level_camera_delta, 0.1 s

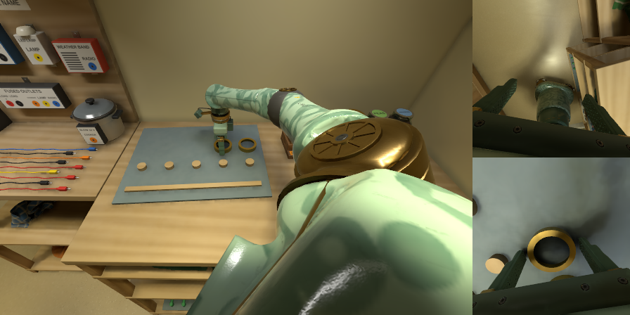R -55 553 637, 1 100 0, 0 0 100, 89. L -527 395 58, 3 100 -2, 51 0 86, 110. Base. Head -59 45. Camera 581, 0 70 71, 100 0 0

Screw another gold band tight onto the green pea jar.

R500500500500500500478 L500500500 B500500500
